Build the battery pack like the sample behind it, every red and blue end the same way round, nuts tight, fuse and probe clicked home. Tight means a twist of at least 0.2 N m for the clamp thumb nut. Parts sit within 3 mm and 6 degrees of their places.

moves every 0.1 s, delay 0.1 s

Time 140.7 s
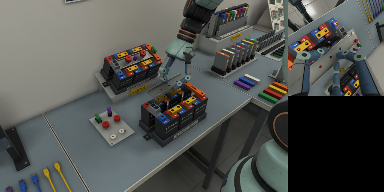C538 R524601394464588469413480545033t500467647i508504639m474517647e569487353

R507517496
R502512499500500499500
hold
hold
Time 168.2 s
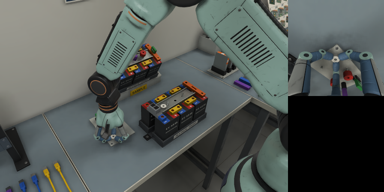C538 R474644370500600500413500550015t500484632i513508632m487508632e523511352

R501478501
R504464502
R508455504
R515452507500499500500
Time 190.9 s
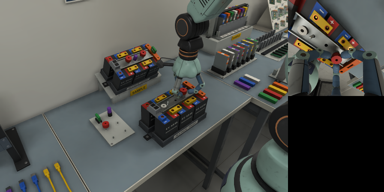C538 R538614397501600501555499584029t500477633i520511633m481512633e567485348

R500500500499444499500
R500500500499444500500
R500500500499445500500
R500500500500444500500
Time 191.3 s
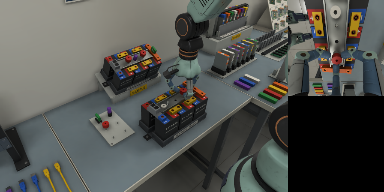C538 R538614397501600500475500597029t500477633i520511633m481511633e567485348

R500500500500444499500
R500500500500445499500
R500500500499444499500
R500500500499444499500
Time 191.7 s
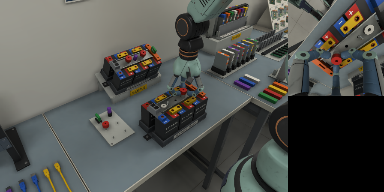C538 R538614397501600501412501547029t500477633i520511633m481511633e567485348

R500500500499444500500
R500500500499444500500
R500500500500444499500
R500500500500444499500
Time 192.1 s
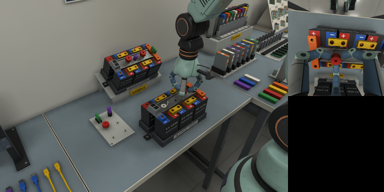C538 R538614397501600500406501467029t500477633i520511633m481511633e567485348

R500500500499444500500
R500500500499444500500
R500500500500444499500
R500500500500445499500
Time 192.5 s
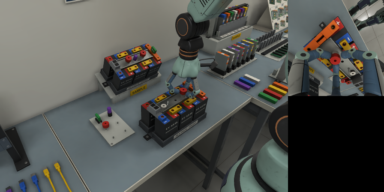C538 R538614397501600500462500407029t500477633i520511633m481511633e567485348

R500500500499448500500t500505500i495498500m504497500
R500500500499465500500
R500500500500486500500t500502500i495498500m504497500
R500500499500496500500t500499500i495497500m505497500
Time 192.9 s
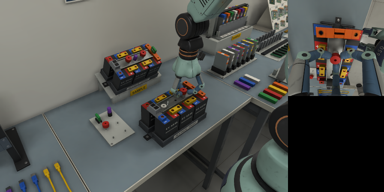C538 R538614397501600500531500405023t500480633i517510633m483510633e567485348

Rt500501498i498498498m503499498
Rt500505497i495497496m505497496
Rt500508495i492496493m508496493
R500500500500504500500t500508496i491496494
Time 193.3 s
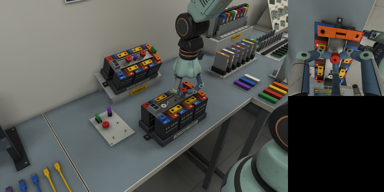C538 R538614397501600500534500406021t500479633i515508633m484508633e567485348

R500500500501523500500m508496495
R500499500501544500500
R500499500501554501500
R500499500501556501500m508495495
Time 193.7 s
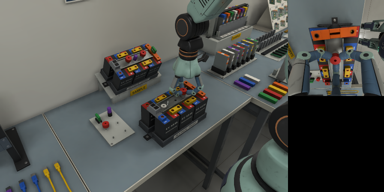C538 R538614397501600501501501400020t500481632i515508632m485509632e567485348

R500499500500556500500
R500499500500557500500
R501499500501556501500
R501499500501556501500
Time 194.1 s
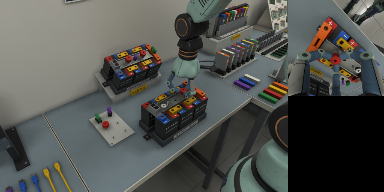C538 R538614397501600500427501432020t500481632i515508632m485509632e567485348

R501499500500556501500t500505497m508493494
R501500500500556501500
R501499500500556500500
R501499499500556500500
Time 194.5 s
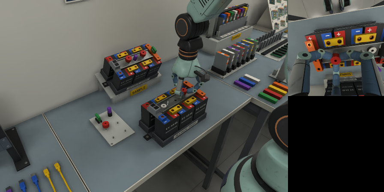C538 R538614397501600501400501509020t500482632i515509632m485509632e567485348

R501499499501556500500
R502499499501556501500
R502499499501557501500
R502499499500556501500
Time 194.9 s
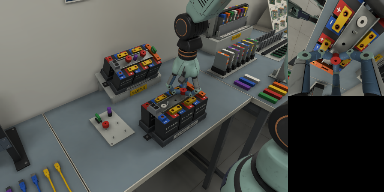C538 R538614398501600501440500580020t500482632i515509632m485509632e567485348

R502499499500556501500
R502499498501556500500
R501499498501556500500
R501499498500556501500
